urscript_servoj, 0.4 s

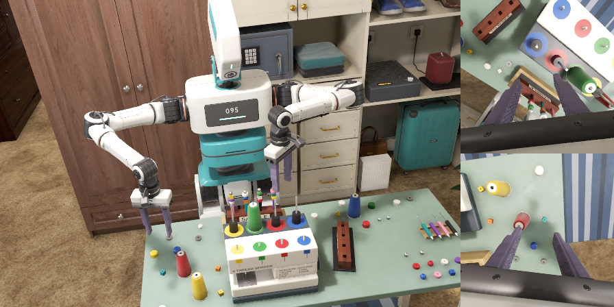R joints 113 56 -119 101 -79 78 -124, 465 -314 232, 1 0 -100, -27 -96 0, 61. L joints 111 36 -95 106 -72 91 -65, 420 130 331, 1 -1 -100, 70 -71 1, 62. Torso joints 397. Base. Camera 1663 -105 1270, -84 5 -54, 11 99 -9
servoj([1.9743, 0.9783, -2.0769, 1.7571, -1.3856, 1.3678, -2.1662]) # right
rq_move(133) # right
servoj([1.9339, 0.6272, -1.6647, 1.8578, -1.2650, 1.5954, -1.1394]) # left
rq_move(131) # left
set_torso([0.397])
set_base([0.000, 0.000, 0.0000])

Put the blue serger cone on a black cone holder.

servoj([1.9749, 0.9775, -2.0770, 1.7577, -1.3864, 1.3685, -2.1647]) # right
servoj([1.9036, 0.9485, -1.7303, 2.1063, -1.3525, 1.5676, -1.2182]) # left
set_base([0.000, 0.000, 0.0001])
